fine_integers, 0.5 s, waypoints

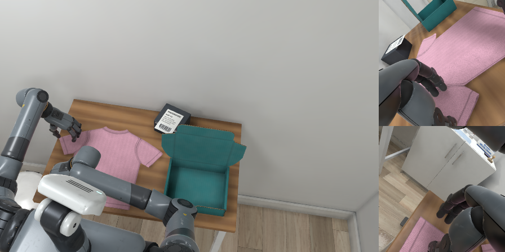R 359 253 58, 1 0 -100, -12 99 0, 41, tips 17 18 123, 26 75 124, 6 76 124, -15 77 121. L 562 345 54, -1 0 -100, -13 99 0, 47, tips 17 -15 124, 26 -78 125, 6 -79 125, -15 -79 121. Base. Camera -161 -246 1323, 59 8 -81, 24 -97 8
35922,25297,5756,-1938,31293,55,4127,1690,1783,12323,2613,7538,12444,560,7583,12436,-1523,7655,12122,56203,34492,5367,2111,-31279,31,4674,1713,-1522,12387,2638,-7810,12480,560,-7881,12463,-1541,-7854,12110,0,0,0

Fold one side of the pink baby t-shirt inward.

35569,25247,1964,-1947,31292,56,4169,1707,1833,12354,2650,7486,12443,560,7629,12445,-1550,7657,12118,56234,34017,1930,2114,-31289,31,4703,1714,-1593,12386,2627,-7788,12482,560,-7892,12462,-1567,-7834,12108,-1,-1,-1
